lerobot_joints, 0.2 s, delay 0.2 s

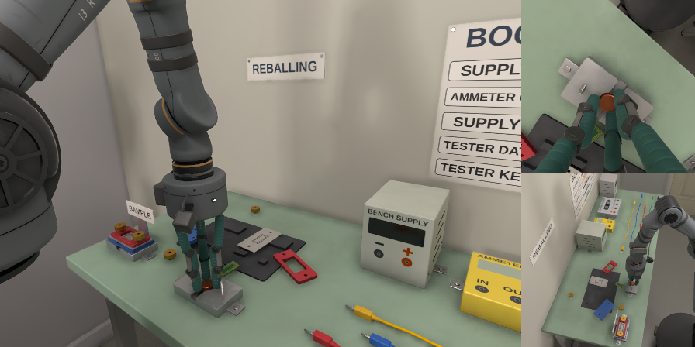R joints 46 -65 38 127 -5 17 -65, 453 -13 33, 0 0 -100, -99 17 0, 23. Torso joints 812. Base. Camera 146 -393 384, 74 59 -31, 61 -79 -4
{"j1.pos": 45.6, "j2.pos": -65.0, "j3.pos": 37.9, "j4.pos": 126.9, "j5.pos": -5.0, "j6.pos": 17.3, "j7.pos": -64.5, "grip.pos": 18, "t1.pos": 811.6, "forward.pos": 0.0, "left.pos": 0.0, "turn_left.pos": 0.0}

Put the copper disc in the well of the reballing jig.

{"j1.pos": 45.6, "j2.pos": -65.1, "j3.pos": 38.1, "j4.pos": 127.0, "j5.pos": -4.9, "j6.pos": 16.9, "j7.pos": -64.4, "grip.pos": 16, "t1.pos": 811.5, "forward.pos": -0.1, "left.pos": 0.0, "turn_left.pos": 0.0}
